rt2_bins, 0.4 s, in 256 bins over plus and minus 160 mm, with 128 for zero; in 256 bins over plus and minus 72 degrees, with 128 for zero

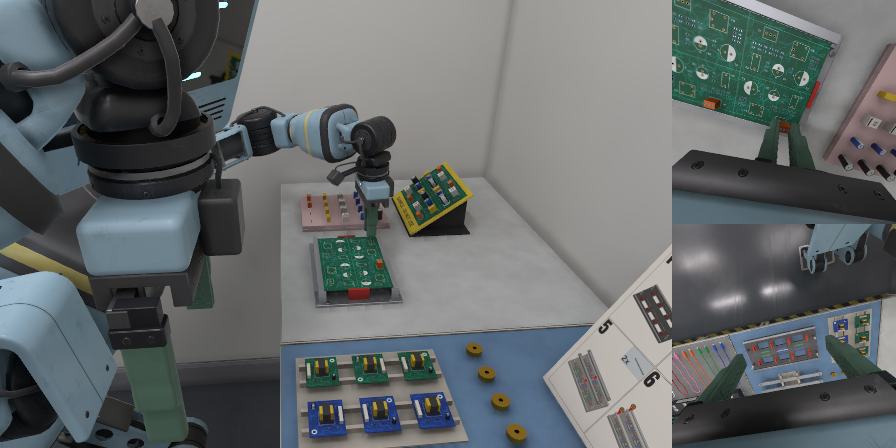R 318 -385 347, 0 0 -100, 0 100 0, 110. L 560 293 62, 1 0 -100, -9 100 0, 14. Base. Camera 392 -643 570, 9 88 -47, 100 -10 1

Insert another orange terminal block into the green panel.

0 128 128 128 128 128 128 0 130 125 125 128 128 122 236 128 128 128
